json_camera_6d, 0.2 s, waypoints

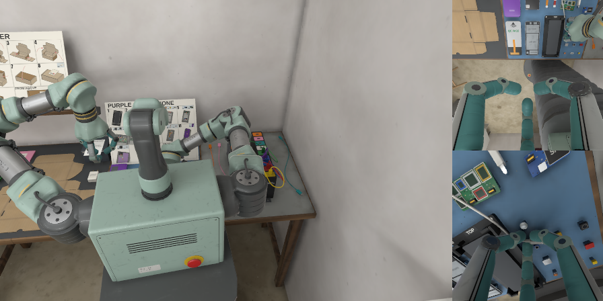R -217 193 1278, -2 75 66, 60 54 -59, 9, tips 0 -12 146, 11 6 146, -11 6 146. L -405 16 951, -1 75 66, 81 -38 45, 22, tips 0 19 133, 17 -10 132, -16 -10 132. Base. Camera 1002, 2 -75 -66
{"right": {"position": [-0.217, 0.193, 1.278], "rotation": [0.802, -0.380, 0.462, 0.597, 0.538, -0.595], "gripper": 0.009, "thumb": [0.000, -0.012, 0.146], "index": [0.011, 0.006, 0.146], "middle": [-0.011, 0.006, 0.146]}, "left": {"position": [-0.405, 0.016, 0.951], "rotation": [-0.593, -0.534, 0.603, 0.805, -0.384, 0.452], "gripper": 0.022, "thumb": [0.000, 0.019, 0.133], "index": [0.017, -0.010, 0.132], "middle": [-0.016, -0.010, 0.132]}, "base": [0.000, 0.000, 0.000]}

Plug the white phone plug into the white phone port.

{"right": {"position": [-0.217, 0.194, 1.279], "rotation": [0.802, -0.380, 0.461, 0.597, 0.539, -0.594], "gripper": 0.000, "thumb": [0.000, -0.008, 0.145], "index": [0.006, 0.003, 0.144], "middle": [-0.006, 0.004, 0.144]}, "left": {"position": [-0.405, 0.016, 0.952], "rotation": [-0.593, -0.534, 0.603, 0.805, -0.384, 0.452], "gripper": 0.022, "thumb": [0.000, 0.019, 0.133], "index": [0.017, -0.010, 0.132], "middle": [-0.016, -0.010, 0.132]}, "base": [0.000, 0.000, 0.000]}
